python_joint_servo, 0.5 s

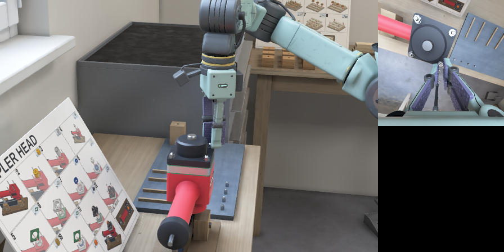R joints 41 111 -75 106 -66 97 65, 656 130 200, 0 0 -100, 7 -100 0, 9. Torso joints 601. Base. Camera 843 1219 628, -11 -93 -34, -99 11 3
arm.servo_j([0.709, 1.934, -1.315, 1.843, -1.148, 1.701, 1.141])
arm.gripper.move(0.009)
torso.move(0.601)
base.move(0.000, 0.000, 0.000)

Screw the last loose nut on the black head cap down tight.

arm.servo_j([0.695, 1.884, -1.278, 1.841, -1.184, 1.753, 1.073])
arm.gripper.move(0.024)
